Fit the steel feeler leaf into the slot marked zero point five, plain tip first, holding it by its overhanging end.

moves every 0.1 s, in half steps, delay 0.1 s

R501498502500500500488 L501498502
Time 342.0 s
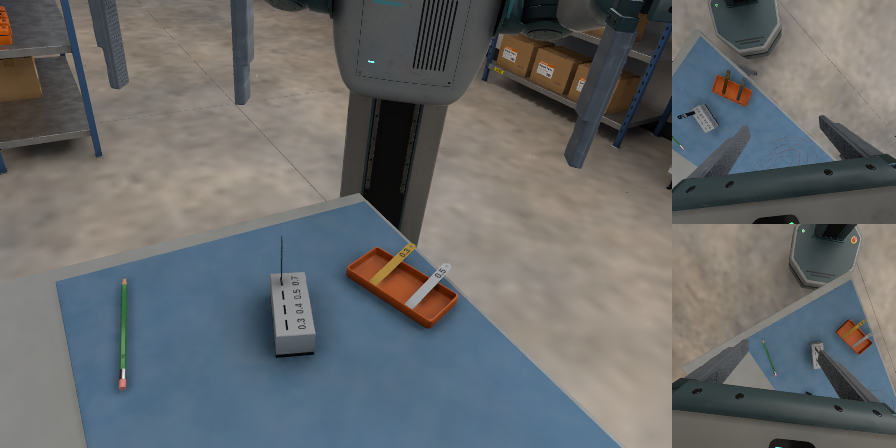C537 R462558379500600500599500485126e408505444 L576554343500600500599500485128e640502398

R505500504498498501500
R512504504498494504489
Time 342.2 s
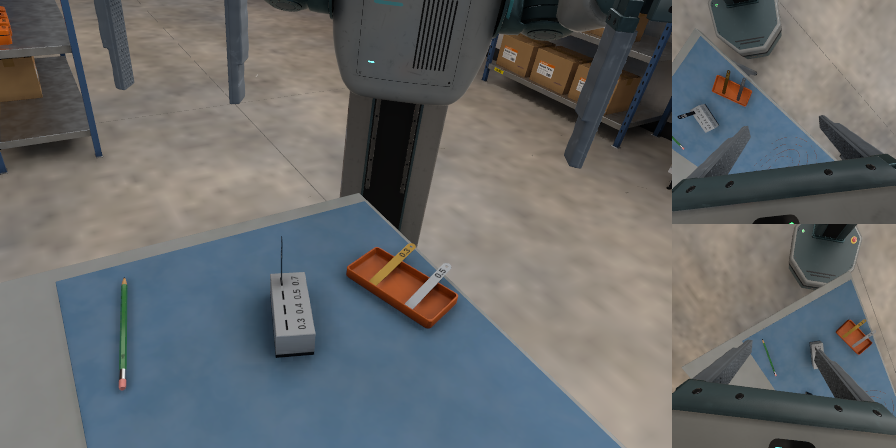C537 R463558380500600500599500485105e408505444 L576554343500600500599500485128e640502398

R525510504494488509500
R540518504488480514488
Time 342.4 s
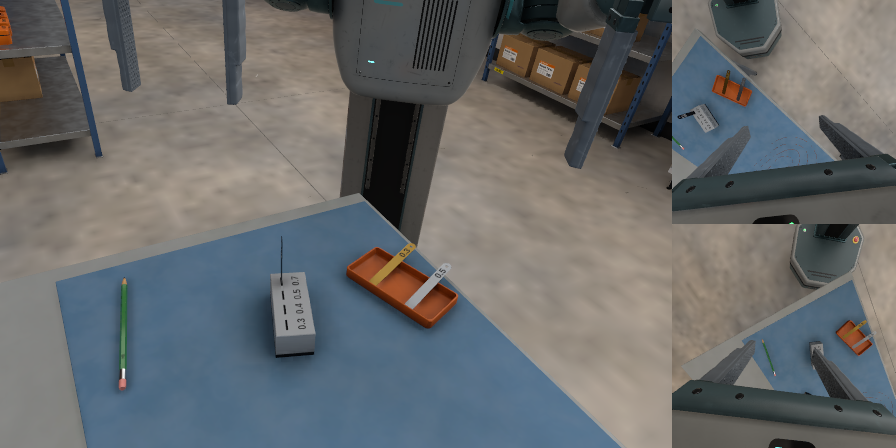C537 R464559380498600499599502488105e409505443 L576554343500600500599500485128e640502398

R553526506482474520500
R563530506480468524488
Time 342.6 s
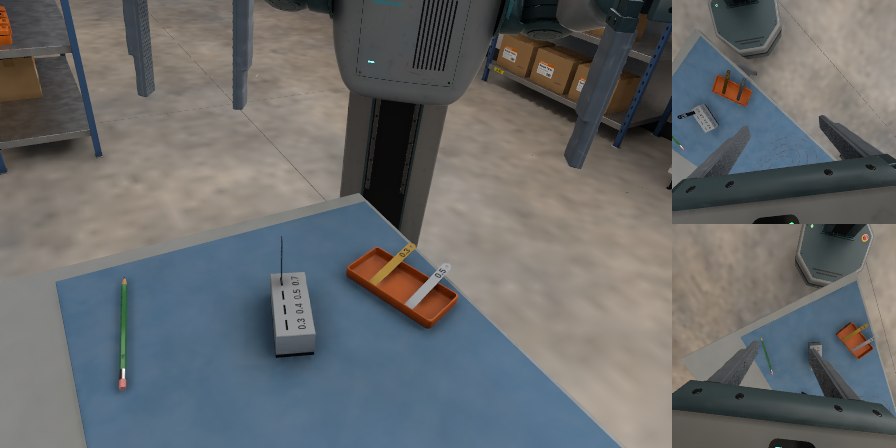C537 R469562380491599493600508497082e411504442 L576554343500600500599500485128e640502398

R569532507479466525500
R572532508479464525488
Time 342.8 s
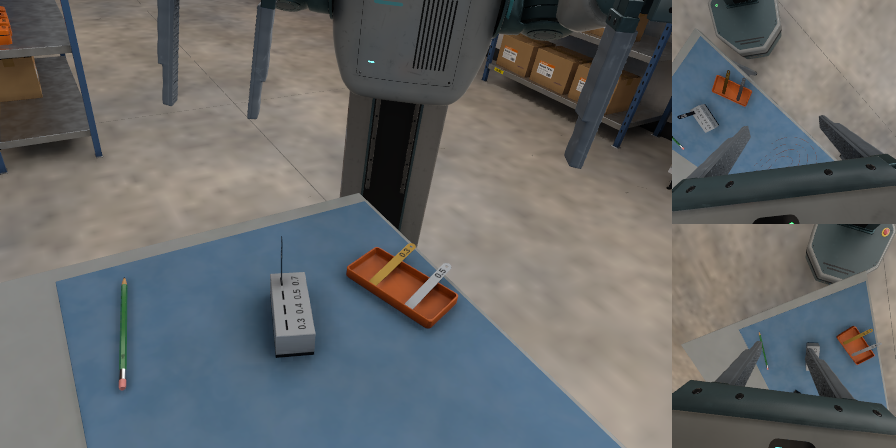C537 R473564380486598487599514504081e414503439 L576554343500600500599500485128e640502398

R572532508479464525500e552480463
R572532508479464525489
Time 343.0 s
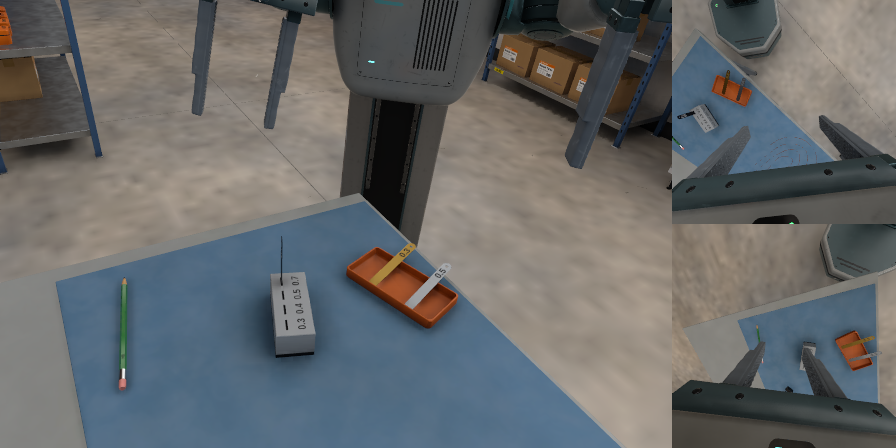C537 R481568381480595477596524515058e418501436 L576554343500600500599500485128e640502398

R572532508479464525500
R572532508479464525488
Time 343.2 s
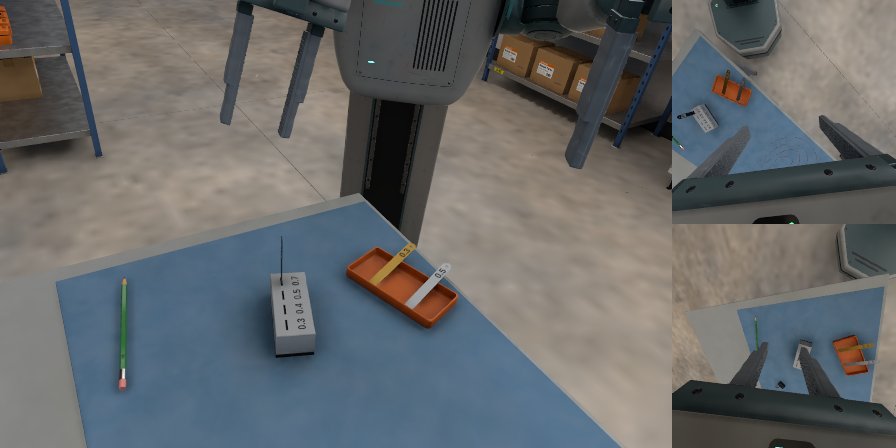C537 R487570381475592469592532523047e423499433 L576554343500600500599500485128e640502398

R573532507479462525500
R573530507479464525488
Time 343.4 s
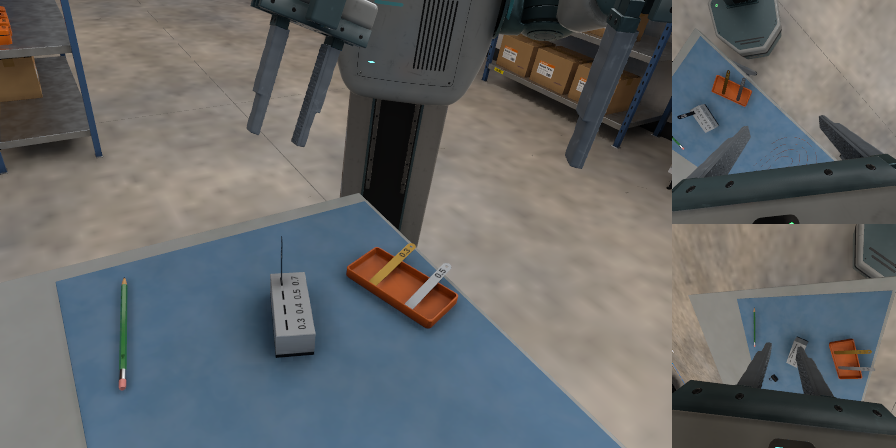C537 R493573381472588461586541530035e429498429 L576554343500600500599500485128e640502398

R575530508480464527500
R575530508479464525488
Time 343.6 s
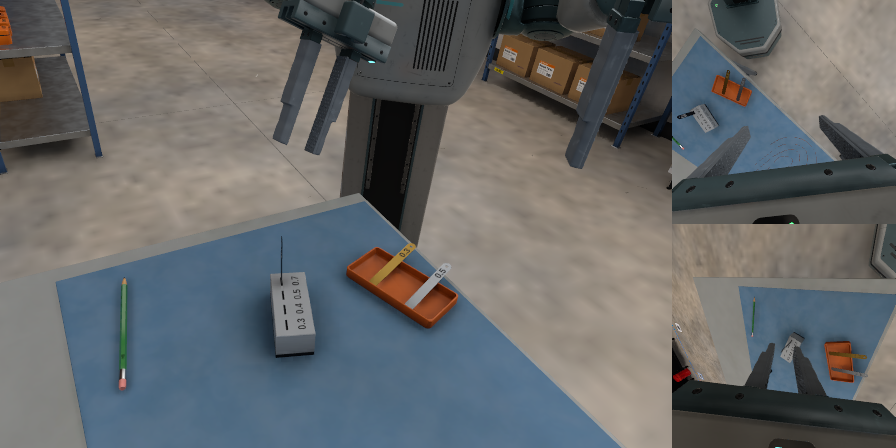C537 R499576382470583453579549536023e436497424 L576554343500600500599500485128e640502398

R576530507479464525500e601494452
R576530507479462525500
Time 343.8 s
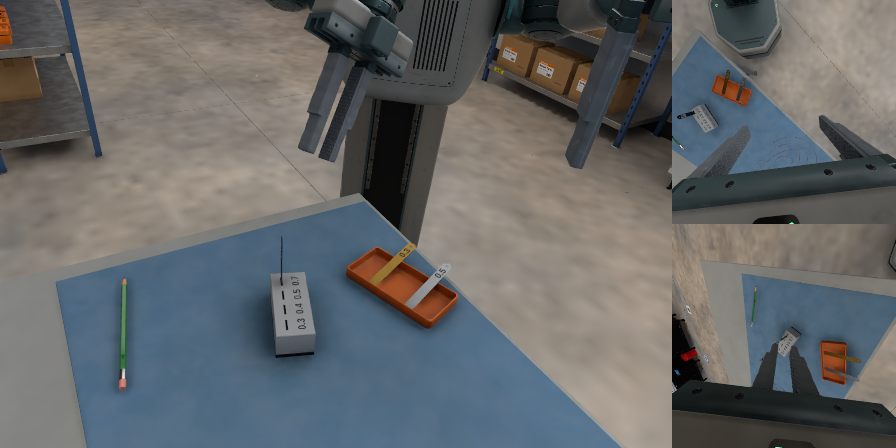C537 R506578382469577444571557540022e445496420 L576554343500600500599500485128e640502398

R577530509479464525500
R577530509479464525500
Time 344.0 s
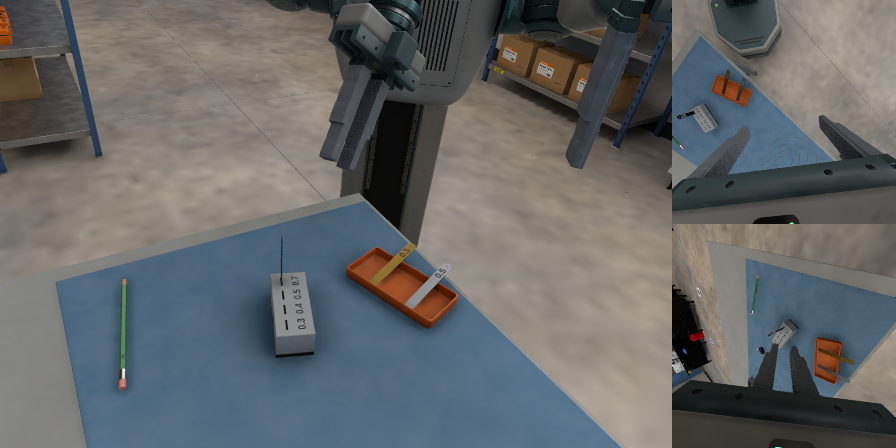C537 R512581383470571437562565544022e454496417 L576554343500600500599500485128e640502398

R577530509479464525500
R577528509478464528500
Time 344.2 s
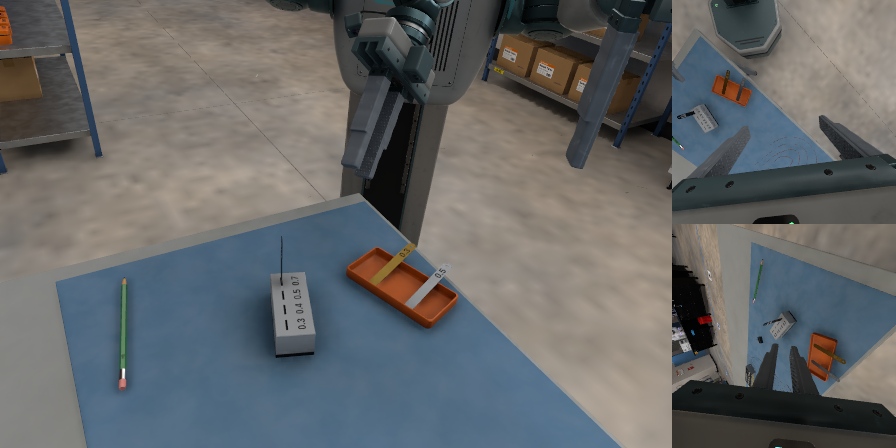C537 R517583383471567431555570545022e464497413 L576554343500600500599500485128e640502398

R577528509479464525500 L498498504
R580528509479462525500
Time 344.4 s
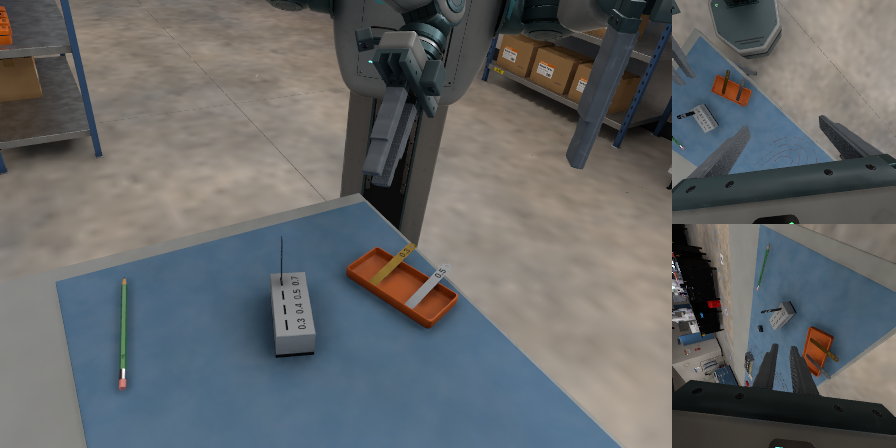C537 R525586384475558423542579545022e475498411 L577554343500600500599500485128e640502398

R580528509479462525500e626524487
R580530509477464526500
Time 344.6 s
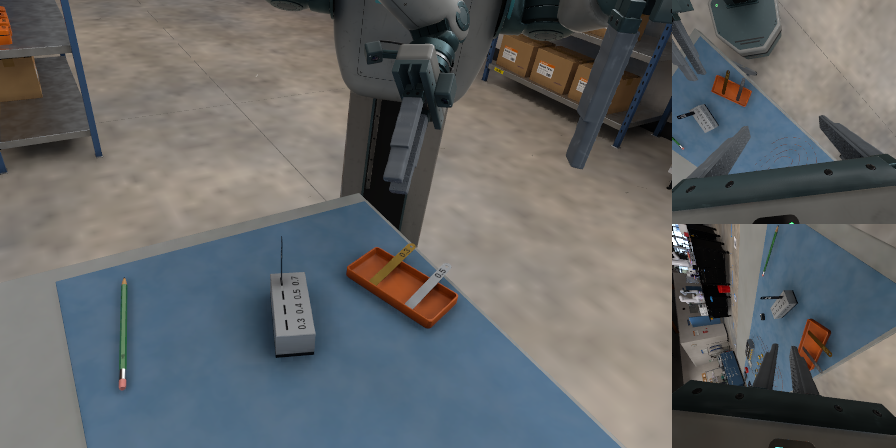C537 R530588384478553418533583545022e485501409 L576554343500600500599500485128e640502398

R579532510477464526500
R579536510479464525500
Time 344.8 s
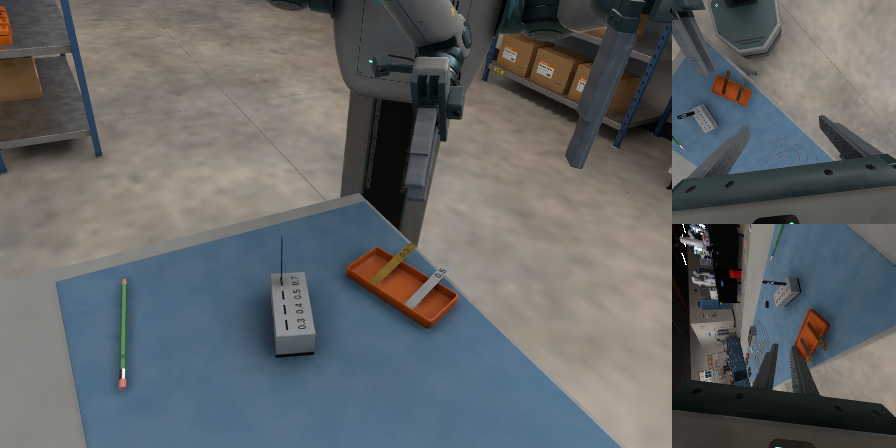C537 R539592385484544412519589541022e497503409 L577554343500600500599500485128e640502398

R572548505482466523500
R562564498483472522500
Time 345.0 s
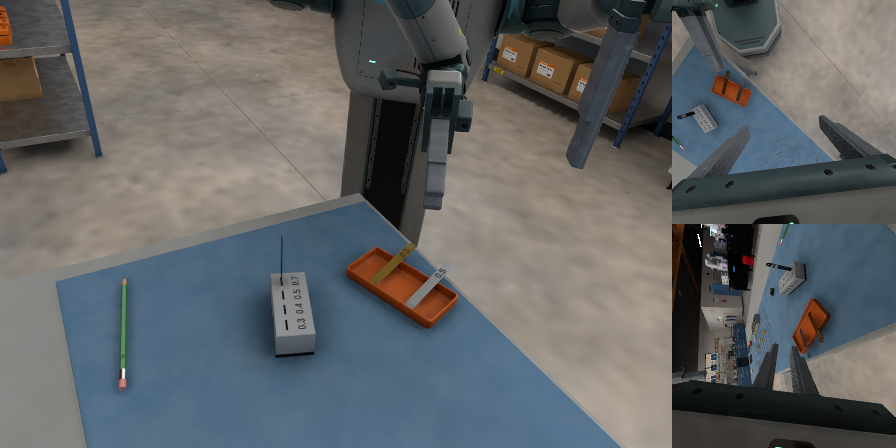C537 R544594385489540409511592539022e506507409 L577554343500600500599500485128e640502398

R544568493489480515500e554582483
R526560491e522578479
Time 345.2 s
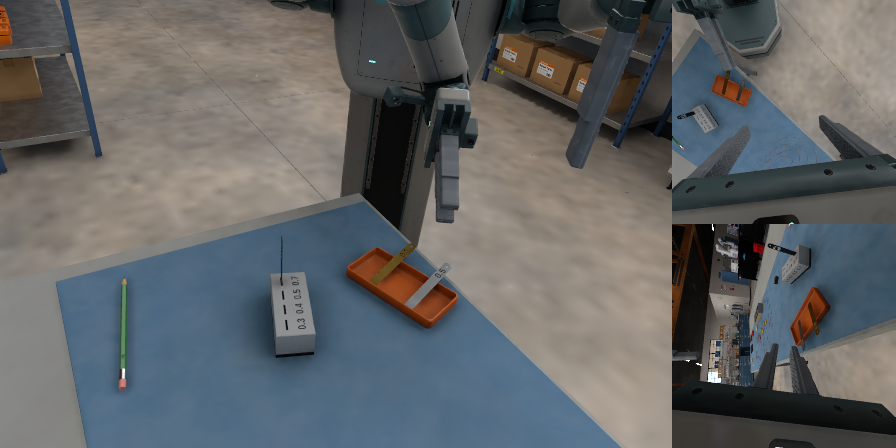C537 R549602384494535407503594535022e513513408 L577554343500600500599500485128e640502398

R508540494497494502500e499554481
Re496526491
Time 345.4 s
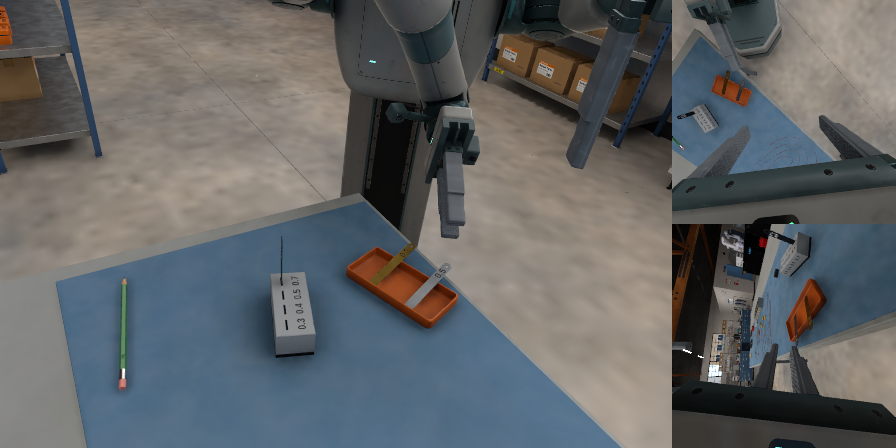C537 R550605383494534406502594534022e514519406 L576555343500600500599500485128e640502398

R498506501
hold
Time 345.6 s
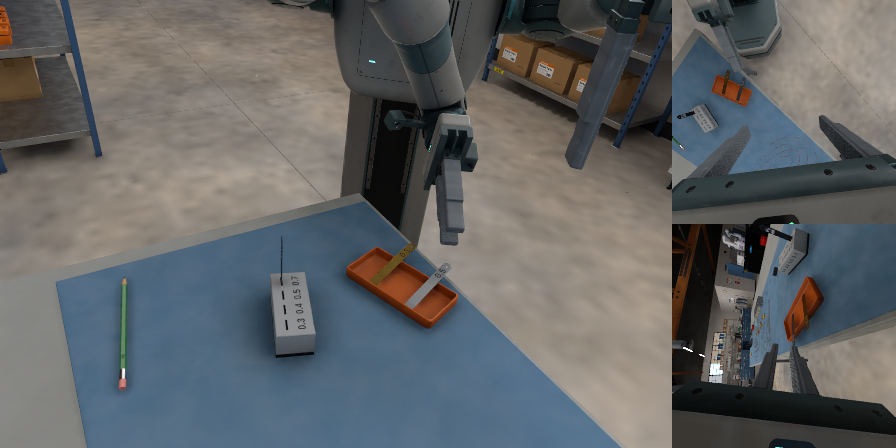C537 R549606383495534406502594534022e514520406 L576555343500600500599500485128e640502398

hold
hold
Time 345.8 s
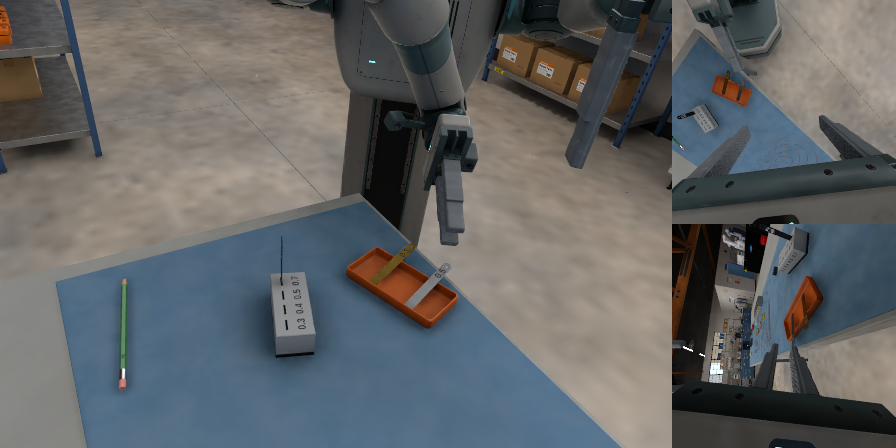C537 R550606383495534406502594534022e514520406 L577554343500600500599500485128e640502398

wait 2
R498496504
R496496505
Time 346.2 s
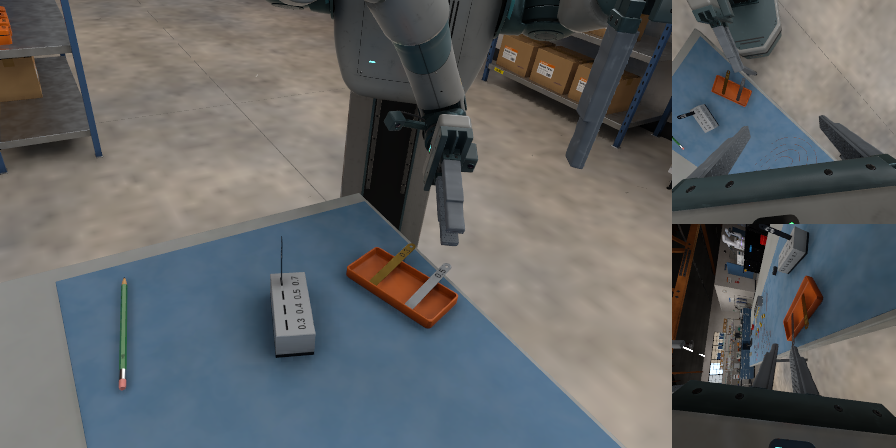C537 R550606383495534406502594534022e514520406 L576554343500600500599500485128e640502398

hold
hold
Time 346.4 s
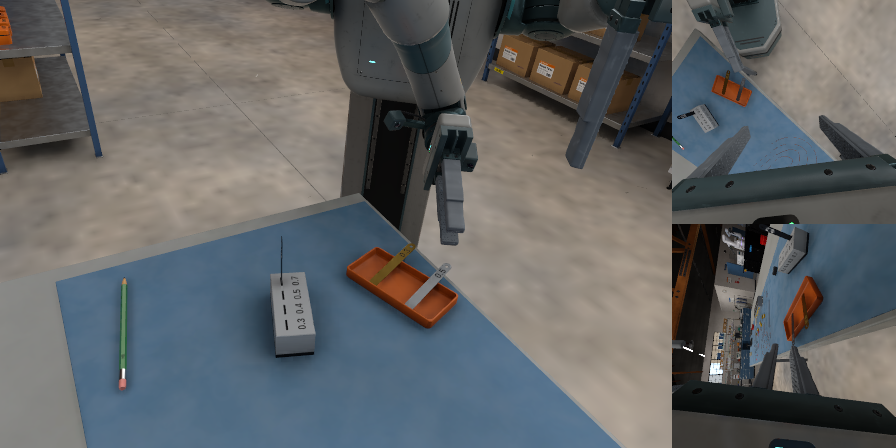C537 R550605383495534406502594534022e514520406 L576554343500600500599500485128e640502398

hold
R499502498
R498508494
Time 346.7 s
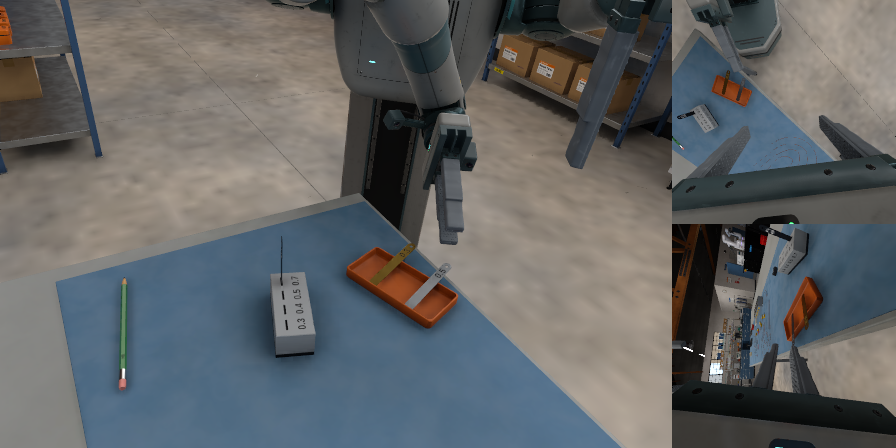C537 R549606383495534406502594534022e514520406 L576554343500600500599500485128e640502398

R497518485e478526486
R495528476e466542480
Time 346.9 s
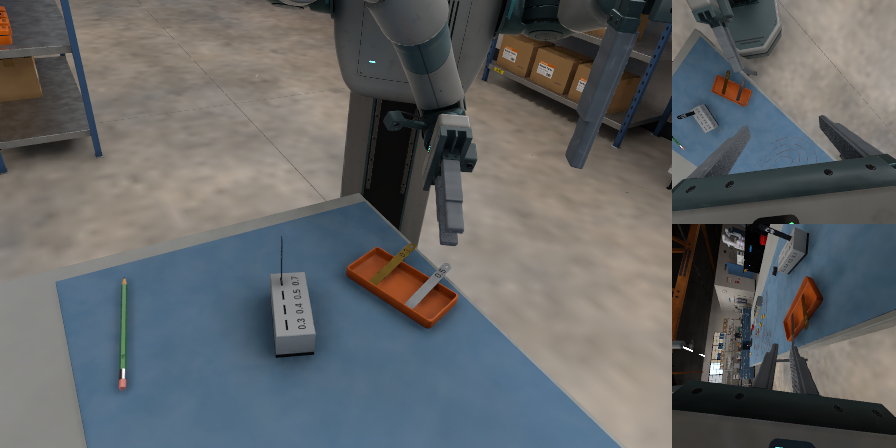C537 R549607382495534406502594534022e513521405 L576554343500600500599500485128e640502398

R495532469e459544477
R496530463e459542480
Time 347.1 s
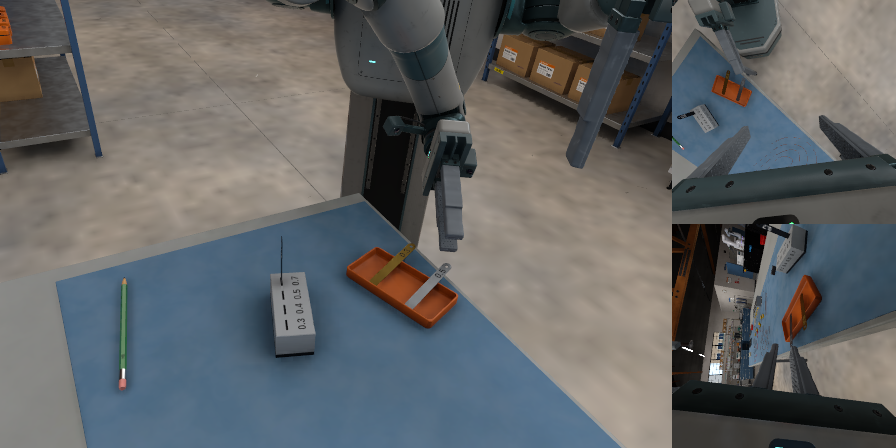C537 R549610379495534406502594534022e510525403 L576554343500600500599500485128e640502398

R496520463500500500500e460534485
R497510465e455524485
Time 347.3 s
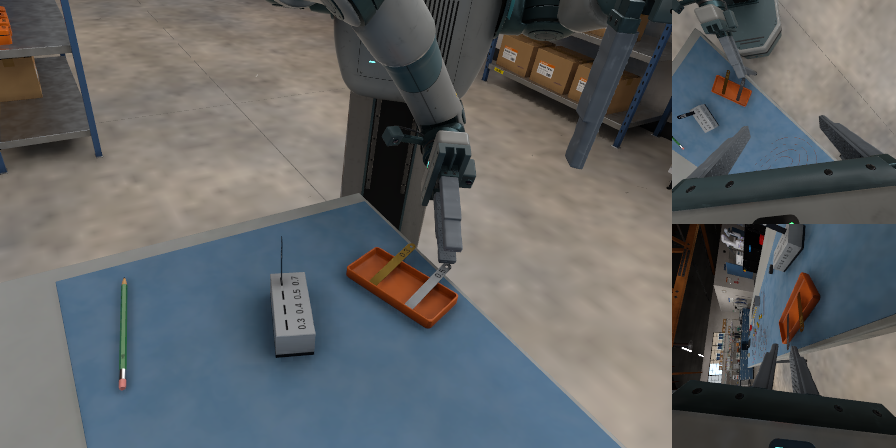C537 R549612377495534406502594534022e507528402 L576555343500600500599500485128e640502398

R496502473
R497500482
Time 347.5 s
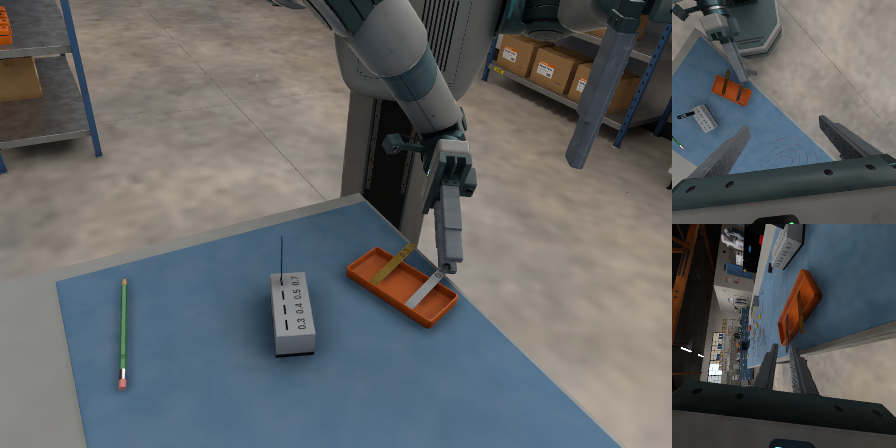C537 R549613373495534406502594534022e504530401 L576554343500600500599500485128e640502398

R497498490
hold
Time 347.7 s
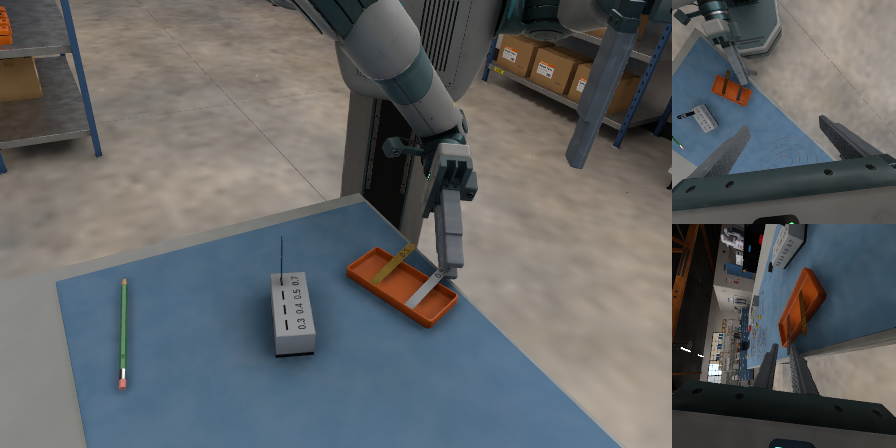C537 R549613372495534406502594534022e503530401 L576554343500600500599500485128e640502398

R499498498
hold
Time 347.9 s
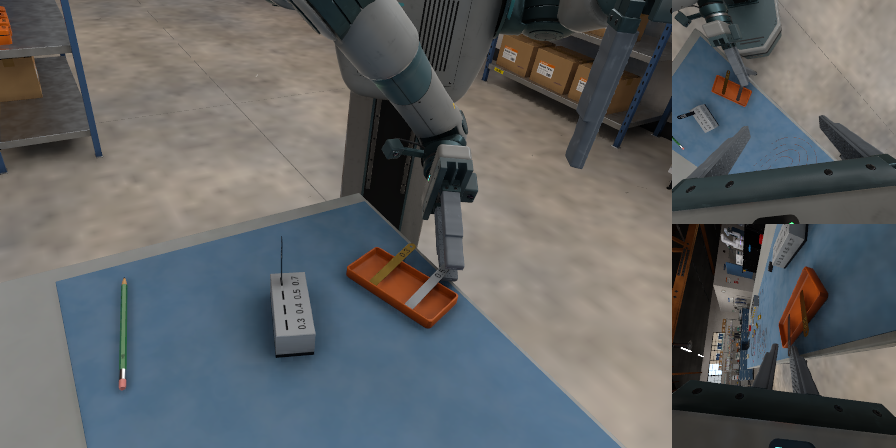C537 R549613372495534406502594534022e503530401 L576554343500600500599500485128e640502398

R498498501500500500478
hold
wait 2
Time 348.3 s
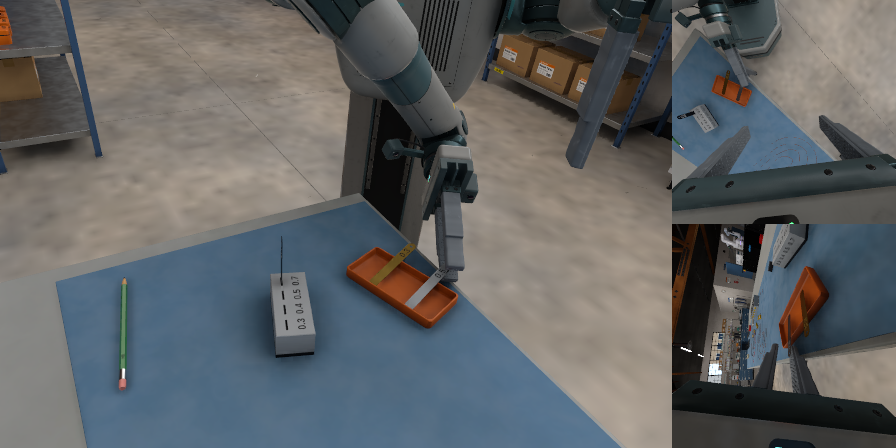C537 R549613372495534406502594534022e503530401 L576554343500600500599500485128e640502398

hold
hold
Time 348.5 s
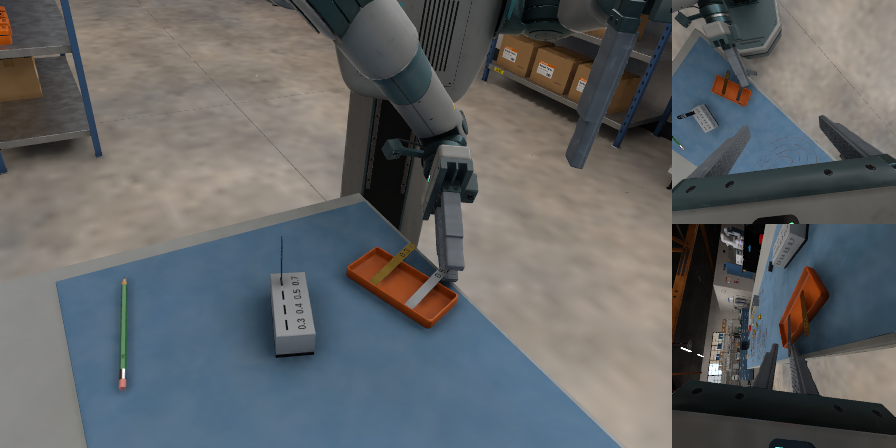C537 R549613372495534406502594534001e503530401 L576554343500600500599500485128e640502398

hold
hold
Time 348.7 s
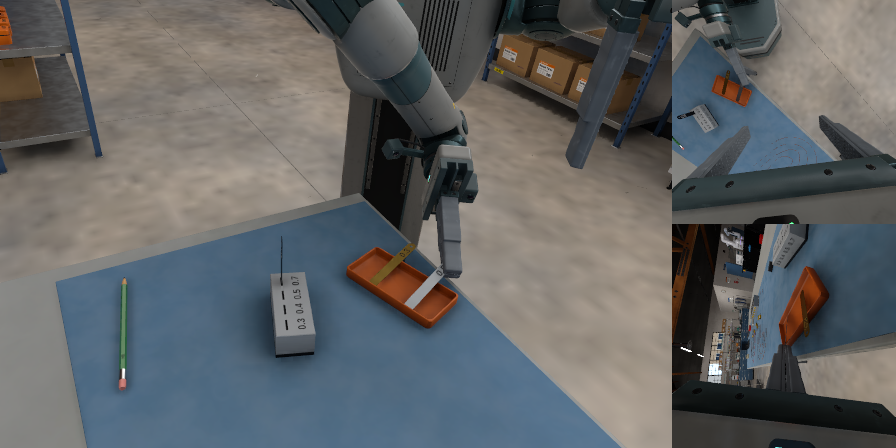C537 R549613372495534406502594534000e503530401 L576554343500600500599500485128e640502398

hold
R500488503
R500474503
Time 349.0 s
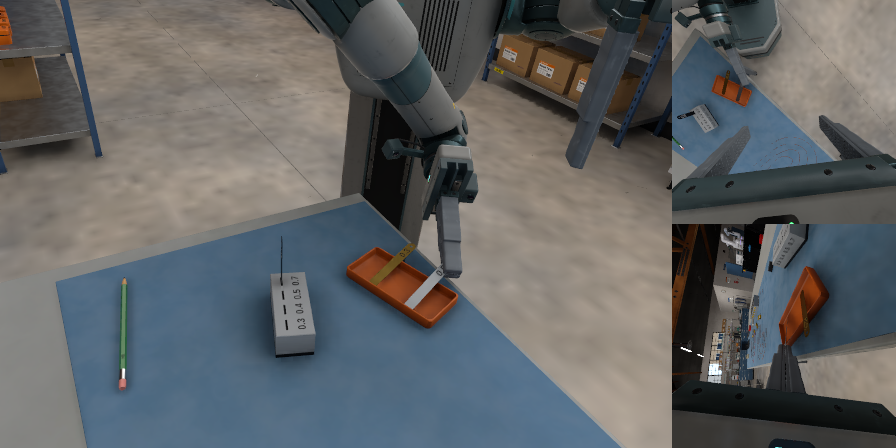C537 R549613372495534406502594534000e502530401 L576554343500600500599500485128e640502398

R496448501500500497500
R490428500502502496500
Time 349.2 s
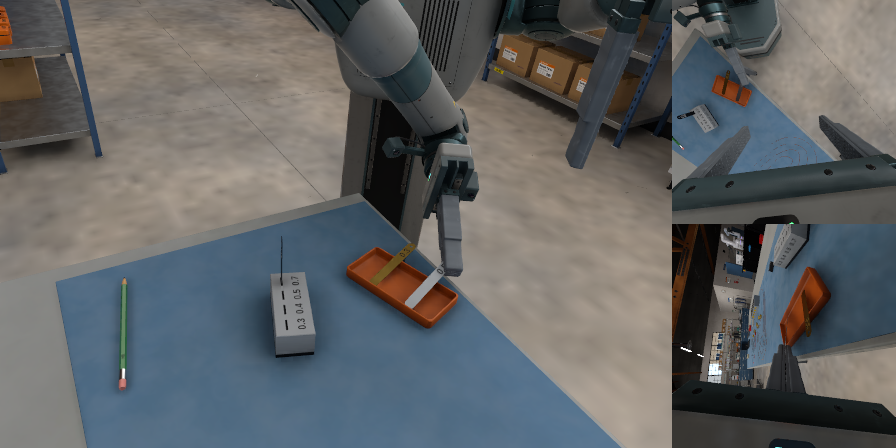C537 R549609372495535406502594534000e501527401 L576554343500600500599500485128e640502398

R479426495505508487500e443440506
R470436492506512481500e432450504
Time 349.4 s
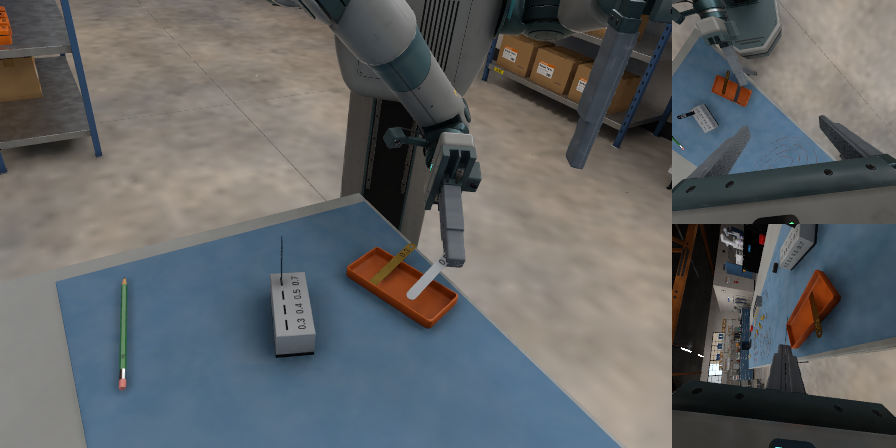C537 R548604371495535407503594535000e497522402 L576554343500600500599500485128e640502398

R469456490506512481500e439468504
R475474493505508487500
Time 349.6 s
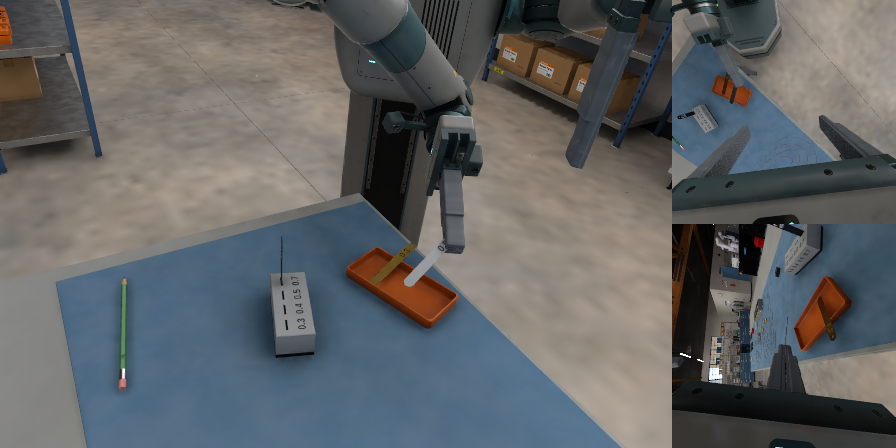C537 R545599371493538408510592537000e492518402 L576554343500600500599500485128e640502398

R485486496504504492500
hold
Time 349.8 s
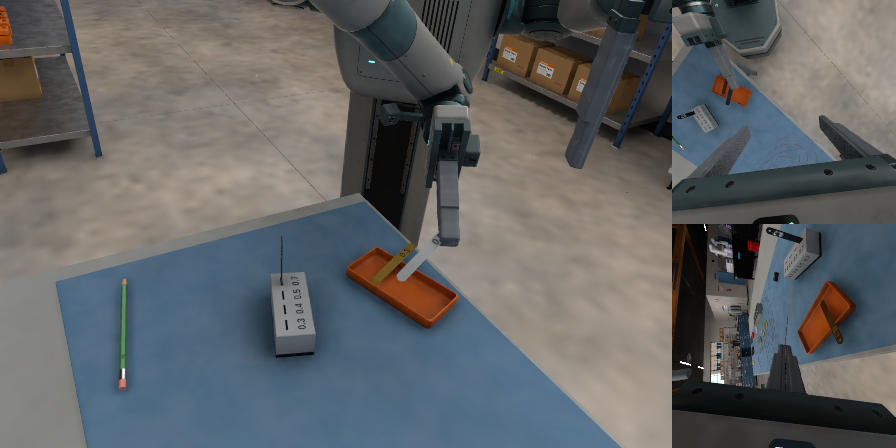C537 R543597370493540409515591539000e489517403 L576555343500600500599500485128e640502398

R498496501499502498500
hold
